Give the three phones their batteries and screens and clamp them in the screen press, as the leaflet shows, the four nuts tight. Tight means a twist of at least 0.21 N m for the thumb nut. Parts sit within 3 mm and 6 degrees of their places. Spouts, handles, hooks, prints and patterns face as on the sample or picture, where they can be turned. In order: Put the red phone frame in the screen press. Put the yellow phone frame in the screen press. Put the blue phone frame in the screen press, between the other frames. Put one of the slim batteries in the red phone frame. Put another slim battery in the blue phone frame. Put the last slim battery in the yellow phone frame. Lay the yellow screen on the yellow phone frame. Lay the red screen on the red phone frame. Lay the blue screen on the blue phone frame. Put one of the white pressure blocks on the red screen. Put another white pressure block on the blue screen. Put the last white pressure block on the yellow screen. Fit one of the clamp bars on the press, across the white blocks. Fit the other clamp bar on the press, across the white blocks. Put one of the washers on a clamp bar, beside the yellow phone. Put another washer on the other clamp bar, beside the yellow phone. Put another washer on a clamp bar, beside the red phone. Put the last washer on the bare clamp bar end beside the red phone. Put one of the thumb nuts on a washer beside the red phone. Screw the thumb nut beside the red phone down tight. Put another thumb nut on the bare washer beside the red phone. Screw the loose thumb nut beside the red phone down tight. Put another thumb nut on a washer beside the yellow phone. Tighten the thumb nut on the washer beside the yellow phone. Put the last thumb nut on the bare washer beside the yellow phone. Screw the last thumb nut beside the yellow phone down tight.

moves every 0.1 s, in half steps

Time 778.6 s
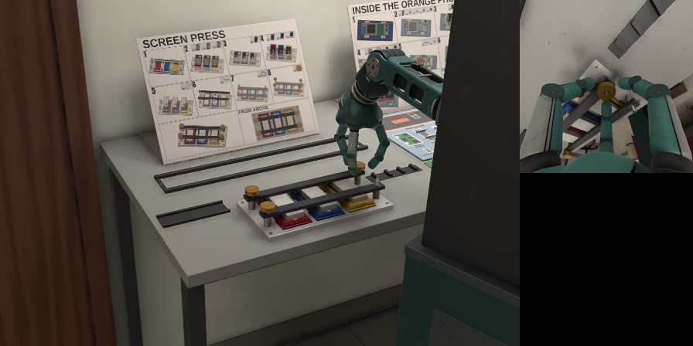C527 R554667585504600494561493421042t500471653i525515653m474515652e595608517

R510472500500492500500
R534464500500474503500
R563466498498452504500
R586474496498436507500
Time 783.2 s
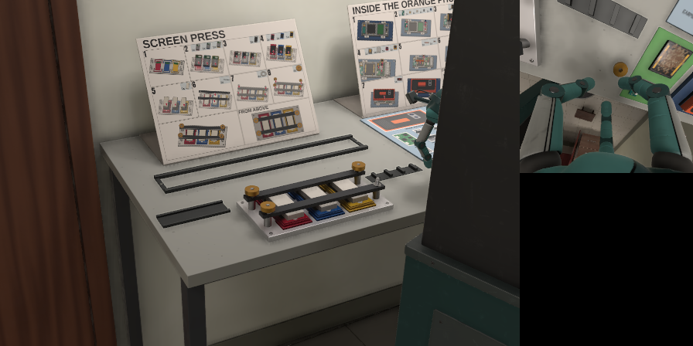C527 R599664584499600498596502528043t500471653i526515653m474515652e616607524

R499430496521500502500
R499442496521500502500
R500462497516500501500
R502480499510500500500
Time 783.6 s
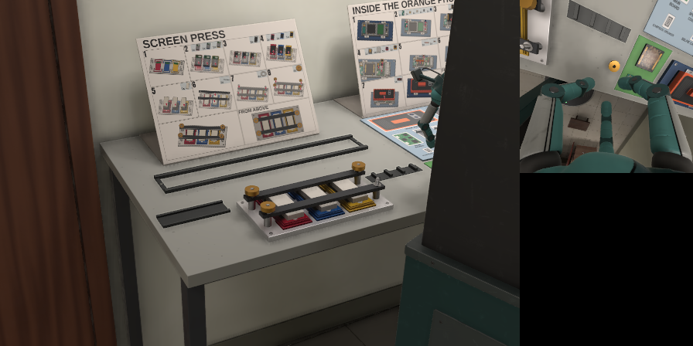C527 R599651583498599513596499528043t500471653i526515653m474515652e616610517

R500494500
hold
hold
B502500505
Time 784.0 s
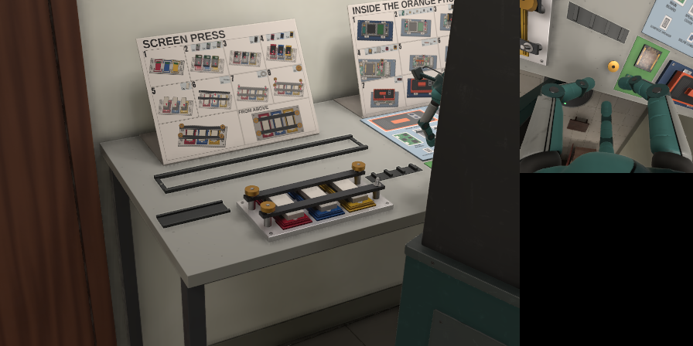C527 R599651583498599514596498528043t500471653i526515653m474515652e616611516

B508500517
B514500530
B516500532
B511500521
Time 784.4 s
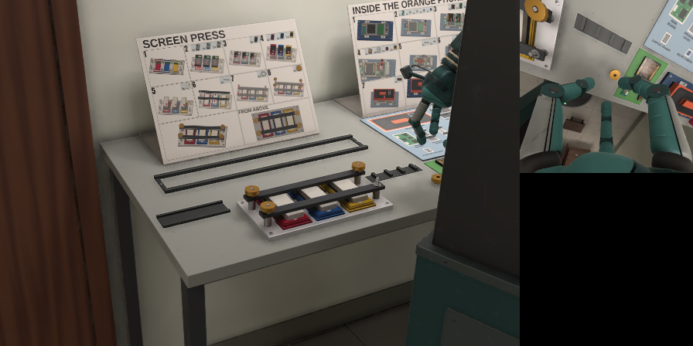C527 R594651587497599514594498535043t500471653i526515653m474515652e616611521

R501500502
hold
hold
hold
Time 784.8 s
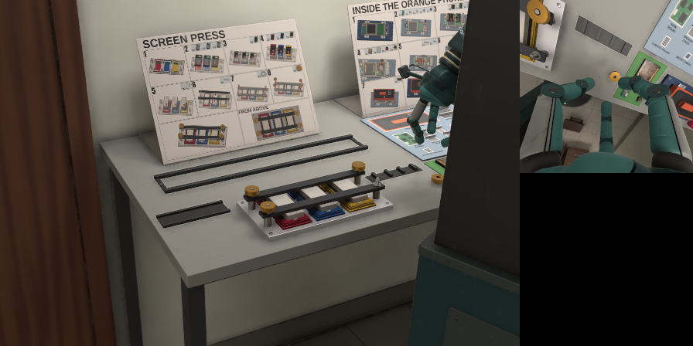C527 R593651586497599514594498535043t500471653i526515653m474515652e616611522

hold
hold
hold
hold
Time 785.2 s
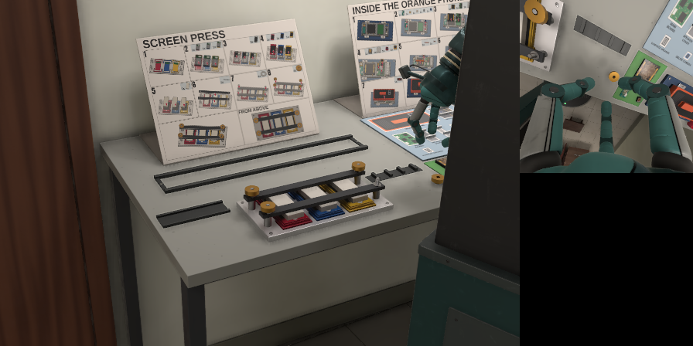C527 R593651587497599513594498535043t500471653i526515653m474515652e616611522

hold
R506512501497498499500
R514528508492496498500
R527550516486492497500
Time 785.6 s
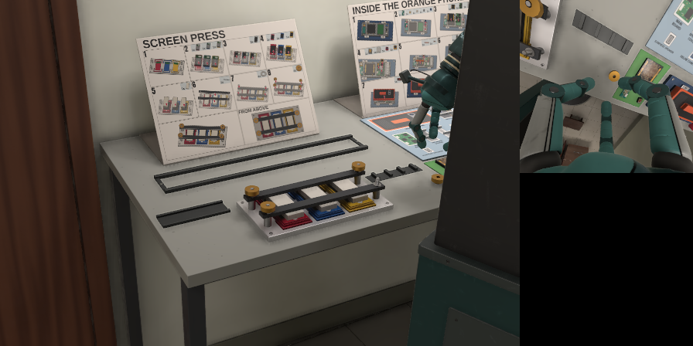C527 R594654587497599511593499537043t500471653i526515653m474515652e617610523

R533566520484488493500
R528572515487490494500
R519566507491494496500
R508548502
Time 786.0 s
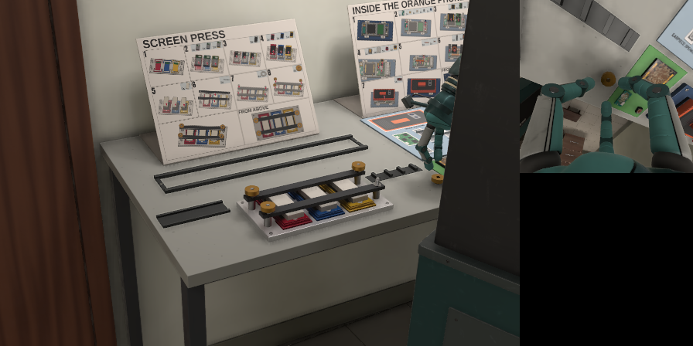C527 R601669590500600500590500543043t500471653i526515653m474515652e618605531

R502528499
R500514500
hold
R500500500
hold
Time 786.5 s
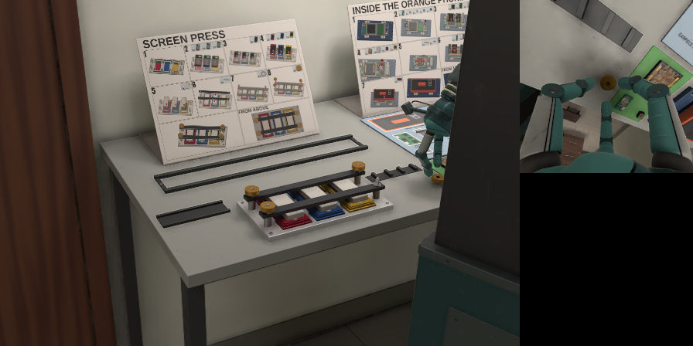C527 R601672590500600501590499543043t500471653i526515653m474515652e618605532

hold
hold
R501516502
R501534506498498501500
R501534506
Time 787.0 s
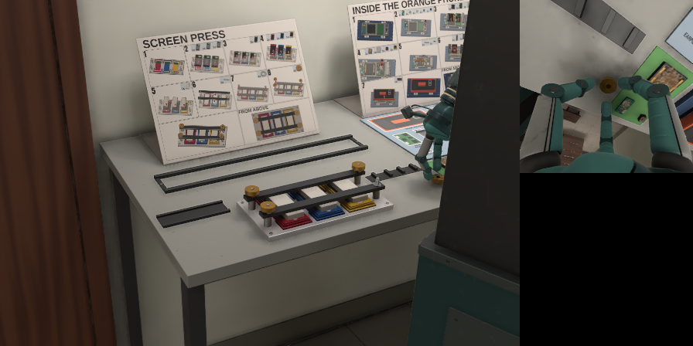C527 R601675590500600500590500543043t500471653i526515653m474515652e618604534

R500522504500500500500
R500510500
R499502498
hold
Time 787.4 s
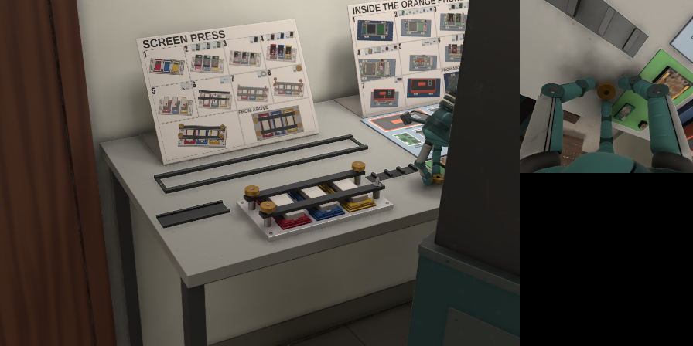C527 R601678591500600500590500543042t500471653i526515653m474515652e618603535

hold
Rt500504500i497498500m502499500
Rt500506500i495497500m504498500
hold
